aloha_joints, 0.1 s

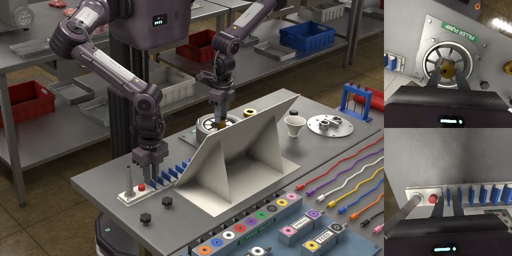R joints 88 56 -120 91 -58 -2 123, 462 -336 41, 0 0 -100, -4 100 0, 21. L joints 92 20 -115 108 -66 -6 -167, 381 50 98, 0 0 -100, -29 96 0, 37. Torso joints 846. Base. Camera 1596 -1192 1013, -65 59 -49, 67 75 1
[1.610, 0.356, -2.008, 1.893, -1.151, -0.101, -2.914, 0.34, 1.534, 0.978, -2.101, 1.596, -1.005, -0.039, 2.146, 0.19, 0.846, 0.000, 0.000, 0.000]

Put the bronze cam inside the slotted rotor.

[1.590, 0.349, -2.022, 1.876, -1.134, -0.118, -2.924, 0.01, 1.532, 0.978, -2.101, 1.597, -1.001, -0.041, 2.147, 0.19, 0.846, 0.000, 0.000, 0.000]
